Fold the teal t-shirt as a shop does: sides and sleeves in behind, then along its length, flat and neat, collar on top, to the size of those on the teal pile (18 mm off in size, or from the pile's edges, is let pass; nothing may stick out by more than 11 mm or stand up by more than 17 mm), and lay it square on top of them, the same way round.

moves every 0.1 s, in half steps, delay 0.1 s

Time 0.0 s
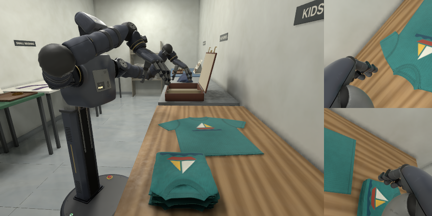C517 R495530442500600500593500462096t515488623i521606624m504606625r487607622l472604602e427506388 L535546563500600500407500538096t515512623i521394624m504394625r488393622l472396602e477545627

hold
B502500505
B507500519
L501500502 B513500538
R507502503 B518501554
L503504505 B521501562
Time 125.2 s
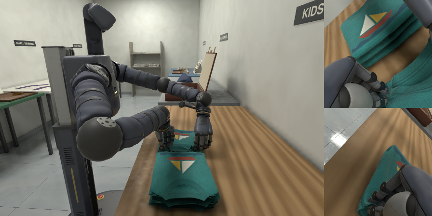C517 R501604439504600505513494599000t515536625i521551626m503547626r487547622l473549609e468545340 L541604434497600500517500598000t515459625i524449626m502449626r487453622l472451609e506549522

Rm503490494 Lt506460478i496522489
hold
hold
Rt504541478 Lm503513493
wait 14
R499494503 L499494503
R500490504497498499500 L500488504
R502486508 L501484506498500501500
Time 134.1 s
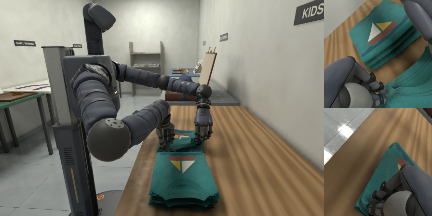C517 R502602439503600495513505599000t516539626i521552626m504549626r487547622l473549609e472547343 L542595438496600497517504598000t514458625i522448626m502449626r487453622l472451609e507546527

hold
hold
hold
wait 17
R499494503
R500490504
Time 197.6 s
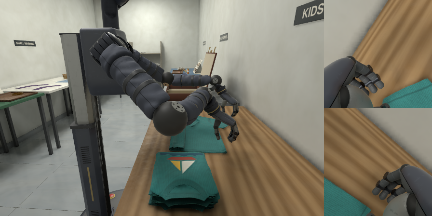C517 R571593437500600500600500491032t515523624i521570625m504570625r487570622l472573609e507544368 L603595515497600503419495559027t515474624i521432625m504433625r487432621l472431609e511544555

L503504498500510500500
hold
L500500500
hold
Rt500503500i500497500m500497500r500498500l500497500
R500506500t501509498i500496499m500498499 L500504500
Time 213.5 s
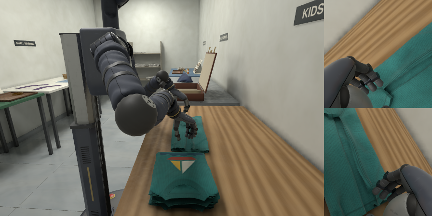C517 R525593440503600500581498558034t515522624i521571625m504571625r487572621l472574610e487533347 L529584501499600500403499523034t515477624i521429625m504429625r487428622l472426609e464573564

R495500499499474498500 L523498472500526500500
R495500499499472498500 L524496469500526500500
R496500500501472497500 L524498469500528500500
R495500499502474499500 L524498469499528498500
R495500499502476499500e503476493 L521500469500528500500
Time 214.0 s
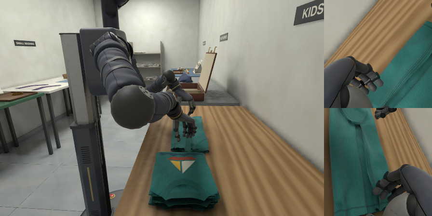C517 R524593440505600501564496577034t515522624i521571625m504571625r487572621l472574610e486527344 L535583493500600501411500546034t515477624i521429625m504429625r487428622l472426609e473571562

R493502500501476497500 L521500466500528500500
R493502500501476497500 L521500466500528500500
R491504501502476499500 L520500464500528500500
R493504500502478499500 L519502463501530502500
R491504501502478499500 L518502461501530502500
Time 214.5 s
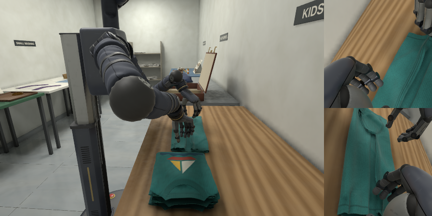C517 R522594440507600503547495588034t515522624i521571625m504571625r487572621l472574610e487524343 L540583485500600501424499566034t515477624i521429625m504429625r487428622l472426609e480569559

R491504501502478499500 L518502461500530500500
R491506501502480499500 L516502457500528500500
R493506500501480497500 L515502458500528500500
R491506501502480499500 L513502457500530500500
R492504502502482499500 L513504457501530502500
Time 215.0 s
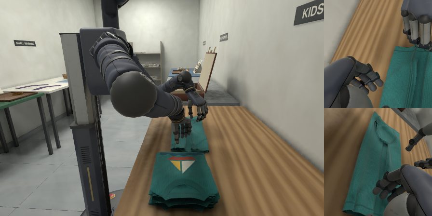C517 R520595440508600505529493596034t515522624i521571625m504571625r487572621l472574610e488521343 L545584474499600502445498584034t515477624i521429625m504429625r487428622l472426609e490566553

R492506502502484499500 L513504459501528502500
R492504502502486499500 L510504459500526500500
R494504501502486499500 L508504460500526500500
R494504501499488498500 L507506461500526500500
R496504500499490498500 L507508461500522500500
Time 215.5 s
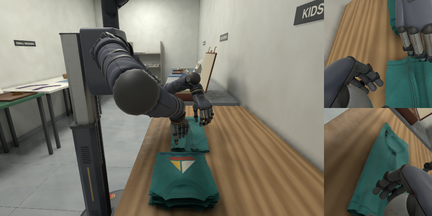C517 R518596441508599508514491599034t515522624i521571625m504571625r487572621l472574610e489520343 L548585463499600504469496595034t515477624i521429625m504429625r487428622l472426609e499562545

R497502499500494500500 L507510461500520500500
L505512462500518500500
L502514461500516500500
L500516462500516500500
L502518464500516500500
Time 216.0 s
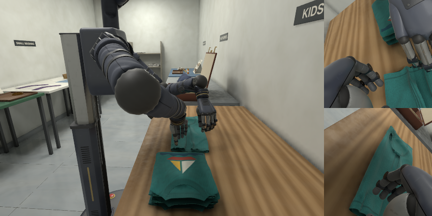C517 R517597441508599508509491599034t515522624i521571625m504571625r487572621l472574610e490520343 L549588452499600504487496599034t515477624i521429625m504429625r487428622l472426609e504559536

L501520467500514500500
L499518468500514500500e515486475
L499518468500514500500e522478482
L500516469502512499500e524474485
L498516473500510500500e519478486
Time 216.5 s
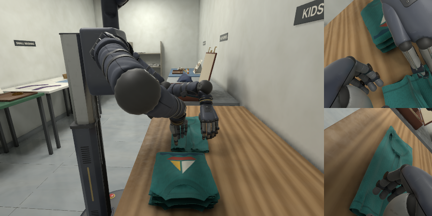C517 R517597441508599508509491599034t515522624i521571625m504571625r487572621l472574610e490520343 L549594442500600505502495600034t515477624i521429625m504429625r487428622l472426609e509554527

L497514476500510500500e515482486
L499512479500508500500e511484487
L500506488
L501502497500502500500
hold
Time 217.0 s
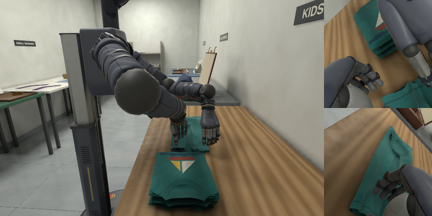C517 R517597440508599508509491599034t515522624i521571625m504571625r487572621l472574610e490520343 L549597437500600505509495599034t515477624i521429625m504429625r487428622l472426609e512551524

hold
R498504501 L498504501
R498510501 L498510501e503496505
R500514500 L500516500e505492509
R501516502 L500516500497500499500e504494507
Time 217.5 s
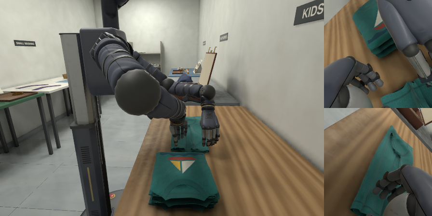C517 R517598441508599508509491599034t515522624i521571625m504571625r487572621l472574610e490521344 L549598437500600505509495599034t515477624i521429625m504429625r487428622l472426609e512551524

R501518502501500502500 L500518500e501498506
R500520500 L498520501e502498503
R499522498 L497522499e503498501
R500520500 L499520498e503498501
R500520500 L499518498e502498499
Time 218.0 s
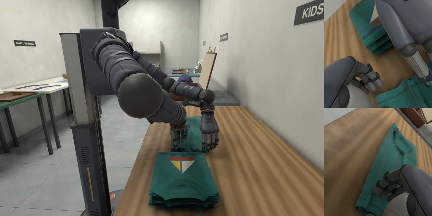C517 R517604441507599508510491599034t515522624i521571625m504571625r487572621l472574610e491524345 L549604437500600504509496599034t515477624i521429625m504429625r487428622l472426609e513549525

R500518500 L500516500498500501500e501496502
R500514500499498503500 L498516501e502496503
R498512501 L498512501e504496502
R500506500500500500500 L500506500e503496501
hold
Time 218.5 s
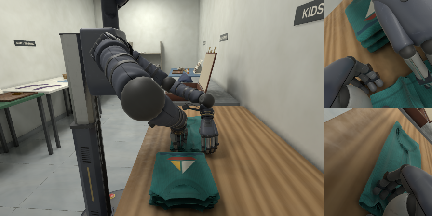C517 R517607441506599508509491599035t515522624i521571625m504571625r487572621l472574610e492525346 L548607437500600504509496599034t515477624i521429625m504429625r487428622l472426609e513549526

L500504500t500501500
hold
R500506500t500505500i500497500m500496500r500496500l501496500 Lt500496500i500504500m500504500r500505500l500505500
Ri500496500m500495500 Lm500505500r500506500l500506500
Ri500496500m500495500r500496500l500496500 Li500505500m500505500r500506500
Rt500505500i500496500m500495500r500496500l500495500 Lt501496500i500505500m500505500r500506500l500505500
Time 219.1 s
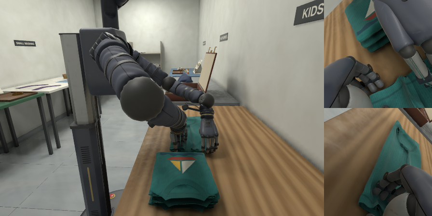C517 R517607441506599508509492599029t514524624i521568625m504568625r487569621l473570610e492525346 L548607437500600504509496599028t514475624i521432625m504433625r487433622l472431609e514548526

Rt501505500i500496500m500495500r500496500l500495500 Li500505500m500505500r500506500l500505500
Rt501505500i500496500m500494500r500496500l500494499 Lt500496500i500505500m500505500r500506500l500505500
Rt501505500i500496500m500494500r500496500l500494499 Lt500496500i500505500m500505500r500506500l501505500
Rt500506500i500496500m500494500r500496500l500494500 Lt500495500i500505500m500505500r500506500l501505500
Rt500506500i500495500m500494500r500496500 Lt500495500i500505500m500505500r500506500l500505500
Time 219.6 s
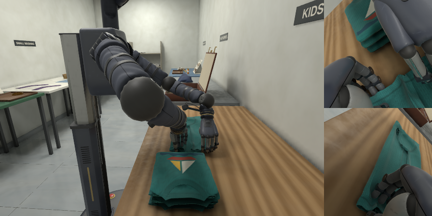C517 R517607441506599508509491599020t515528625i521563625m504561626r487563621l472563609e492525346 L549607437500600504509496599018t515472624i521439625m504439626r487441622l472438609e514548526

Rt500507499i500495500m500494499r500496500l500495500 Lt500494500i500505500m500506500r500506500l500504500
Rt501507499i500495500m500494499r500496500l500494500 Lt501494500i500506500m500506500r500506499l500504500
Rt501506500i500495500m500494500r500496500l500495500 Lt501494500i500506500m500506500r500506499l500505500
Rt501505500i500494500m500494500r500496500l500495500 L500504500t500493499i500507499m500506499l500505500
Rt500506500i500494500m500494500r500495500l500495500 Lt500493499i500507498m500506499l500505500
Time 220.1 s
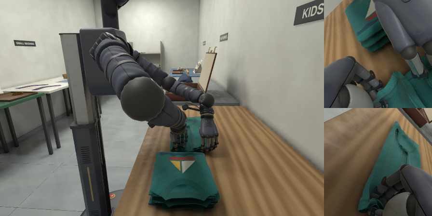C517 R517607441506599509509491599005t515535625i521557626m504553626r487557621l472554609e492525346 L549607437500600504509496599004t515466625i521447626m504448626r487452621l472446609e514548526

Rt500508499i500493499m500494499r500495500 Lt500496499i500505499m500503499l500504500
Rt500508499i500492498m501498499r500495500 Lt502483495i499509497m500505497
Rt501512496i499493497m501494497r500494500 Lt504469487i498516493m501509495
Rt503527489i498486494m501490495 Lt505460479i497521489m501512493
Rt505539480i497479490m501486493 Li498522489
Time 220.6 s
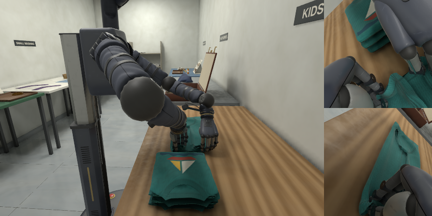C517 R517607441507599509509491599000t514536625i522552626m504551627r487549622l472549609e492525346 L548607437500600504509496599000t514464625i519449626m504450626r487453621l472451609e514548526

Rt506541478i497477489m502485492
Lm500513493
hold
hold
hold
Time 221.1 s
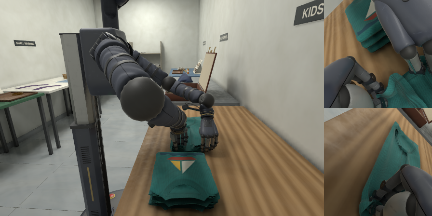C517 R517607441507599509509491599000t514538625i522551626m503550627r487547621l472549609e492525346 L549607437500600504509496599000t515464625i522449626m507449626r487453621l472451609e514548526

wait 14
R500496500 L501492502e508488509
R501484502 L501478506e516476518
R501474506498500501500 L502470508e514476519
R502470511496500500500 L500470512
R501472513 L500470512
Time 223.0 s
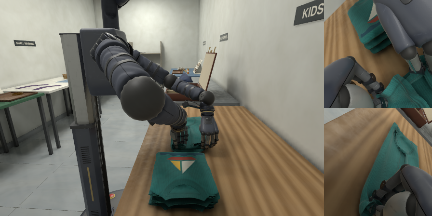C517 R518603442506600508509492599000t514539625i522551626m503550627r487547621l472549609e492524346 L549603438500600504509496599000t516464625i522449626m507449627r487453621l472451609e516544529

R501474513 L500472512
R501474513 L503476512
R502474515498500501500 L502476515497500499500
R503476517 L501476518
R501476521 L504478521
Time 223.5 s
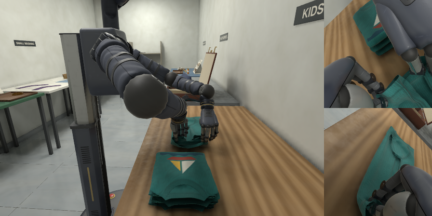C517 R518596445506600506509494599000t514539625i522551626m503550627r487547621l472549609e495524347 L549596441500600502509498600000t516464625i522449626m507449627r487453621l472451609e517542534

R502478522 L504478521
R503480520497500499500 L503482520498500501500
R500488512 L500488512
R499496505500500500500
R500500500
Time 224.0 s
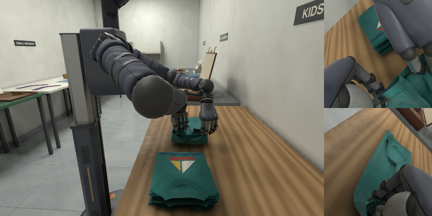C517 R518591450506600504509495599000t514539625i522551626m503550627r487547621l472549609e497525349 L550591446500600501509499600000t516464625i522449626m507449627r487453621l472451609e518541538

hold
hold
hold
R500492507 L501492509
R502484515497500499500 L501484518
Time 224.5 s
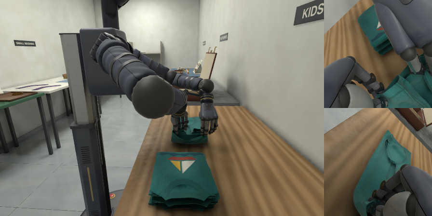C517 R519591450506600505509495599000t514539625i522551626m503550627r487547621l472549609e497524349 L550591446500600501509499600000t516464625i522449626m507449627r487453621l472451609e518541538

R502478522496500500500 L503478524
R502476527e529500520 L504474526498500501500
R503472528496500500500 L504470530
R503470531496500500500 L504468533498500501500
R504466533496500500500 L504466537
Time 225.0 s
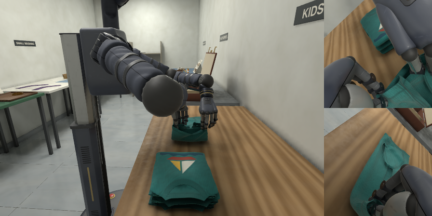C517 R519585456505600501509498600000t514539625i522551626m503550627r487547621l472549609e505525354 L551584453500600501509499600000t516464625i522449626m507449627r487453621l472451609e518538546

R503464536 L505462539
R505460539 L504458542500500500500e501476537
R504456542 L504456542e500474538
R504454545 L505456544
R505454546 L505456546
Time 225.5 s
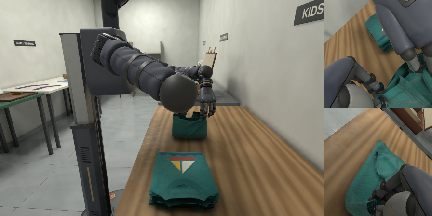C517 R520574466505600500509500600000t514539625i522551626m503550627r487547621l472549609e516525364 L552573463500600500509500600000t516464625i522449626m507449627r487453621l472451609e517532556

R506458548 L506458548
R507460550 L507460550
R506462552 L506466552
R505466555 L505468555
R506470557 L505472558
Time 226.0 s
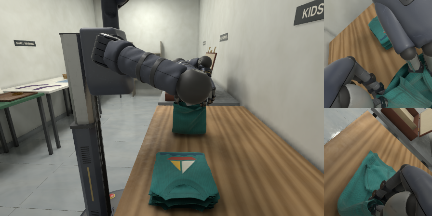C517 R522563479505600500509500600000t514539625i522551626m503550627r487547621l472549609e527523378 L553563477500600500509500600000t516464625i522449626m507449627r487453621l472451609e515528566

R506474557 L506476557
R505484555 L507486554
R505494551e522496552 L508496551
R505506546e517498548 L506508548e481496530
R505512544 L504514545
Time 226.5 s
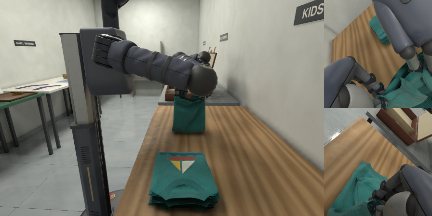C517 R524559494505600499509500600000t514539625i522551626m503550627r487547621l472549609e534522393 L555559492500600500509500600000t516464625i522449626m507449627r487453621l472451609e510526575

R503518540 L505518539
R503522536 L505522535
R503522531 L503522531
R503520524 L502520527
R501514513 L502512515
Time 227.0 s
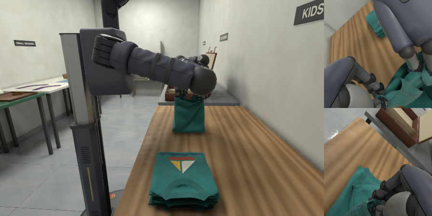C517 R525564504505600499509500600000t514539625i522551626m503550627r487547621l472549609e535525402 L556564501500600500509500600000t516464625i522449626m507449627r487453621l472451609e506528579

hold
hold
hold
hold
hold
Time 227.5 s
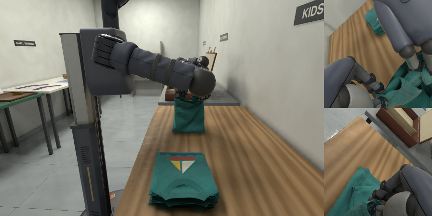C517 R525566505505600500509500600000t514539625i522551626m503550627r487547621l472549609e535526402 L556566503500600500509500600000t516464625i522449626m507449627r487453621l472451609e505528579

hold
R500500507 L500502507
R500502516 L502502515
R503506524 L503504524
R503508528 L503506528
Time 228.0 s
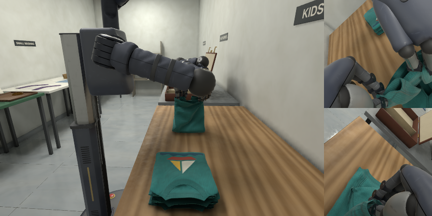C517 R525566506505600500509500600000t514539625i522551626m503550627r487547621l472549609e535526404 L557566504500600500509500600000t516464625i522449626m507449627r487453621l472451609e505528580

R502508529 L503510531
R502510529 L504512533
R504514530 L503514531
R503516531 L503516531
R502518529 L504518530
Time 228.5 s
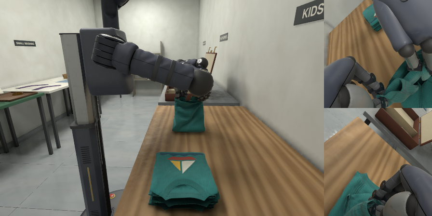C517 R526569515505600500509500600000t514539625i522551626m503550627r487547621l472549609e535528413 L558569513500600500509500600000t516464625i522449626m507449627r487453621l472451609e501529584

R502520527 L503520528
R503520524 L504520526
R504518521 L502518522
R501518518 L501516518
R501516513 L501514513
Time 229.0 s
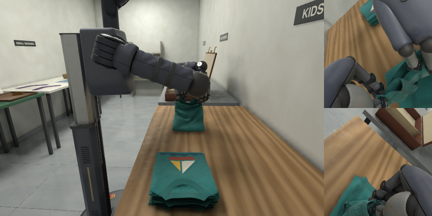C517 R527574522505600500509500600000t514539625i522551626m503550627r487547621l472549609e534530418 L558574520500600500509500600000t516464625i522449626m507449627r487453621l472451609e498530586

R500508507 L501508506
L501502502
L500500500
hold
hold
hold
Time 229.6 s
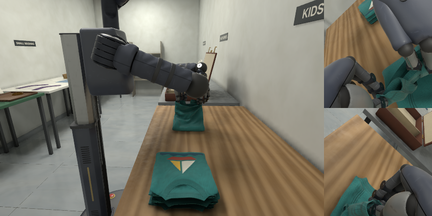C517 R527576523505600500509500600000t514539625i522551626m503550627r487547621l472549609e534532420 L559576522500600500509500600000t516464625i522449626m507449627r487453621l472451609e498531586

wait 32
R499502505 L500502504
R500504512 L502504511497500499500e497494507
R499508517 L501506518
R498508520 L502508522497500499500
R499508522 L502510522
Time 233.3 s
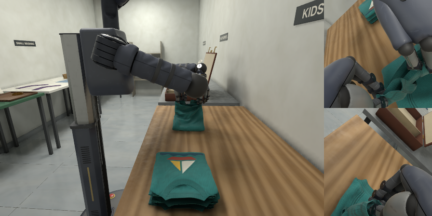C517 R527577526505600500509500600000t514539625i522551626m503550627r487547621l472549609e534532422 L559577524500600499509501600000t516464625i522449626m507449627r487453621l472451609e497530587

R501508521 L504508521498500501500
R500506516 L501506518498500501500
R499504514 L502506515
L501504509
R499502503
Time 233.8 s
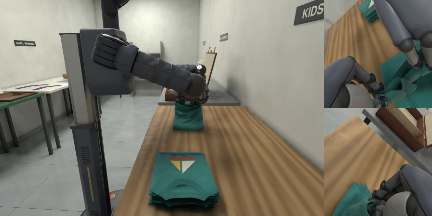C517 R527579531505600500509500600000t514539625i522551626m503550627r487547621l472549609e533533427 L560579529500600497509503600000t516464625i522449626m507449627r487453621l472451609e495530588

hold
hold
hold
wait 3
R499504503 L499504503497500499500
R500510507 L501510506
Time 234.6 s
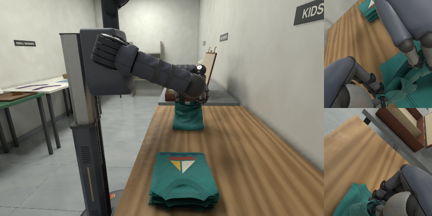C517 R527579531505600500509500600000t514539625i522551626m503550627r487547621l472549609e533533427 L559579529500600496509504600000t516464625i522449626m507449627r487453621l472451609e495531588

R499516510498500501500 L502516511498500501500
R500520512497500499500 L501520513
R500522512497500499500 L501524513498500501500
R499524514e494504518 L501524513497500499500
R499526514498500501500e495502519 L502526515
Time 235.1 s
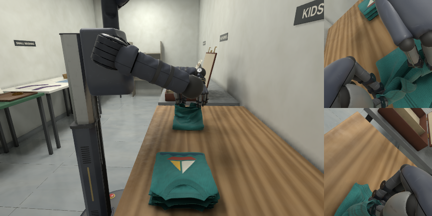C517 R527584534505600498509502600000t514539625i522551626m503550627r487547621l472549609e531535431 L560585532499600494509506599000t516464625i522449626m507449627r487453621l472451609e494533588

R499528514497500499500 L501528518497500499500
R500528516497500499500 L500530516
R500528516 L502528515498500501500
R500528516498500501500 L504528514
R501530513 L502528515497500499500
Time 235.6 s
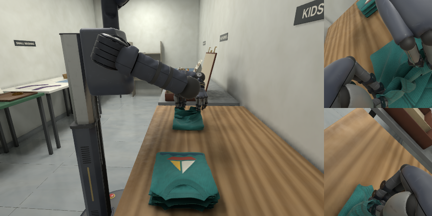C517 R528592538505600496509504600000t514539625i522551626m503550627r487547621l472549609e529537437 L560592537499600493509508599000t516464625i522449626m507449627r487453621l472451609e493536587

R501528513498502501500 L501528513
R498528513 L501528513
R499526510499500498500 L502526511
R500524507 L501524509
R500520507500500500500 L501520506
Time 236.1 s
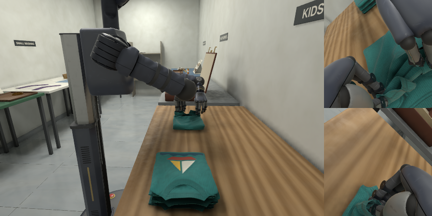C517 R528599541505600494509505599000t514539625i522551626m503550627r487547621l472549609e527540440 L561599540499600491509509599000t516464625i522449626m507449627r487453621l472451609e493538586

R500518504 L500516504
R499510503 L501510502
hold
hold
hold
hold
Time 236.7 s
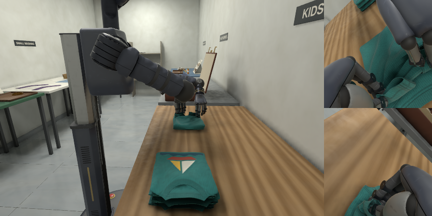C517 R528602542505600494509505599000t514539625i522551626m503550627r487547621l472549609e525541442 L561602541499600491509509599000t516464625i522449626m507449627r487453621l472451609e493539585

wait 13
R499500503502500499500t506538480i497478490m502487493r500501500 L500500504t504462481i497521490m498513493
R500500507503500501500t504525488i498489495m501495496r500507501l499506501 L501500506503500501500t503474488i498511494m498506495r500494501l499494501
R501502509503500501500t501501497i499508500m500512500r500518502l499516501 L501500509t500497497i499493499m497491498r499486501l499486501
R501502509504500500500t500486500i500517500m500518499r500518501l500519500 L501502509504500500500t500511500i500484501m496483499r500477502l500480500
R501500509t501482500i500518499m501516499r501511499l501517499 L501502509t500516501i500482500m498483500r500484500
